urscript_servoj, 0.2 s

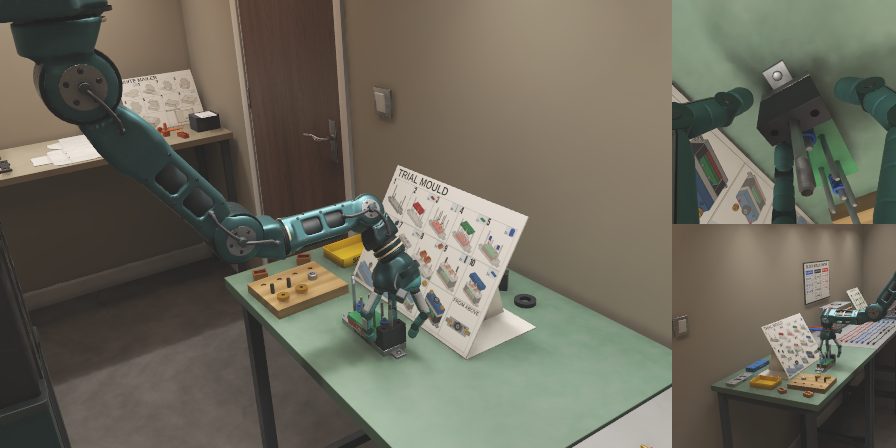R joints -1 28 63 -34 -73 -117, 560 -44 54, -5 2 -100, -54 84 4, 69, tips 0 -37 152, 47 27 153, -33 19 152. Torso joints 831. Base. Camera -3 -961 746, 40 83 -39, 88 -46 -7
servoj([-0.0251, 0.4881, 1.0918, -0.5910, -1.2750, -2.0468])
rq_move(136)
set_thumb([0.000, -0.037, 0.152])
set_index([0.047, 0.027, 0.153])
set_middle([-0.033, 0.019, 0.152])
set_torso([0.831])
set_base([0.000, 0.000, 0.0000])

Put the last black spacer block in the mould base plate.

servoj([-0.0252, 0.4889, 1.0902, -0.5912, -1.2750, -2.0467])
rq_move(98)
set_thumb([0.000, -0.049, 0.152])
set_index([0.055, 0.032, 0.153])
set_middle([-0.042, 0.024, 0.152])
set_base([0.000, 0.000, 0.0003])
